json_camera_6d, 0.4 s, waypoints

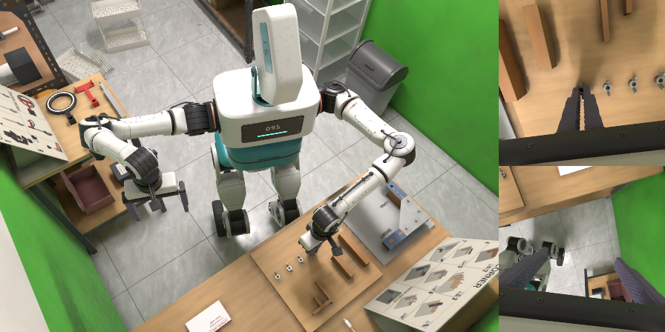R -253 132 1118, -1 54 84, -98 18 -12, 128. L 218 291 1329, -1 54 84, -82 48 -31, 8. Base. Camera 1312, 1 -54 -84
{"right": {"position": [-0.253, 0.132, 1.118], "rotation": [0.214, 0.825, -0.523, -0.977, 0.177, -0.121], "gripper": 0.128}, "left": {"position": [0.218, 0.291, 1.329], "rotation": [0.575, 0.692, -0.437, -0.818, 0.482, -0.313], "gripper": 0.008}, "base": [0.000, 0.000, 0.000]}

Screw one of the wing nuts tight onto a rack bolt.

{"right": {"position": [-0.253, 0.132, 1.118], "rotation": [0.215, 0.825, -0.523, -0.977, 0.177, -0.122], "gripper": 0.128}, "left": {"position": [0.218, 0.290, 1.327], "rotation": [0.580, 0.688, -0.436, -0.815, 0.485, -0.318], "gripper": 0.000}, "base": [0.000, 0.000, 0.000]}
